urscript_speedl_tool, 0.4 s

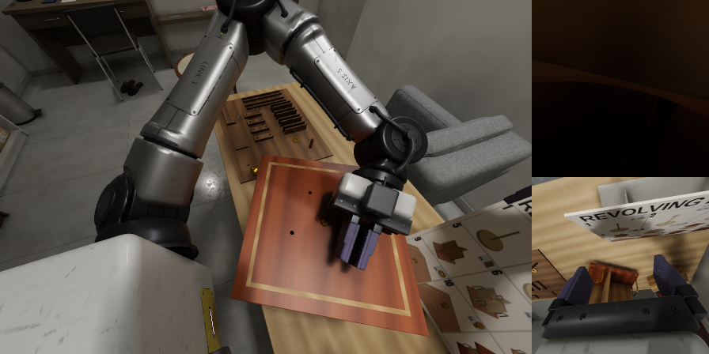R 440 276 87, 0 100 0, 33 0 -95, 94. L 117 273 45, -42 30 -86, 90 0 -44, 10. Base. Head 71 58. Camera 575, 0 85 53, 100 0 0

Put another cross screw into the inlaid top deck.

speedl(in_tool([0.000, 0.000, 0.000, 0.00, 0.00, 0.00]), a=5) # right
rq_move(0) # right
speedl(in_tool([-0.011, 0.000, -0.014, 0.00, 0.00, 0.00]), a=5) # left
rq_move(206) # left
set_base([0.000, 0.000, 0.000])
set_head([0.00, 0.00])
